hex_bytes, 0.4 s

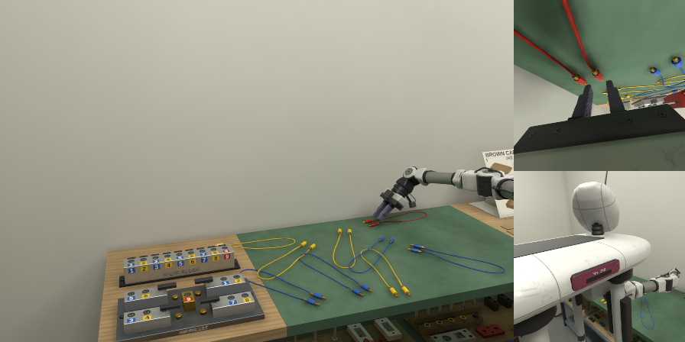R 501 730 1723, -66 73 -19, 28 1 -96, 26. Base. Camera 774, -1 29 96, 100 2 0

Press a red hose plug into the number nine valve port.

86C81891E7DE7D77D8C42800800800
